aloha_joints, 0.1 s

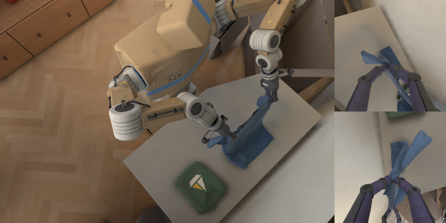R joints 145 20 -116 113 -44 8 8, 458 -64 1037, 50 36 -79, -85 6 -52, 0, tips 0 -4 146, 0 8 148. L joints 143 21 -111 111 -73 11 -28, 463 180 1026, 52 3 -86, 77 -46 45, 0, tips 0 5 147, 0 -11 148. Torso joints 390. Base. Camera 419 -358 1941, -22 17 -96, 65 76 -2
[2.489, 0.360, -1.929, 1.942, -1.266, 0.184, -0.496, 0.00, 0.000, 0.005, 0.147, 0.000, -0.011, 0.148, 2.537, 0.341, -2.029, 1.965, -0.770, 0.148, 0.140, 0.00, 0.000, -0.004, 0.146, 0.000, 0.008, 0.148, 0.390, 0.000, 0.000, 0.000]

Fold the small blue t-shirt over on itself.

[2.529, 0.360, -1.947, 1.872, -1.248, 0.203, -0.545, 0.00, 0.000, -0.019, 0.132, 0.000, 0.025, 0.126, 2.571, 0.305, -2.028, 1.862, -0.800, 0.217, 0.097, 0.00, 0.000, 0.020, 0.132, 0.000, -0.028, 0.124, 0.391, 0.000, 0.000, 0.000]
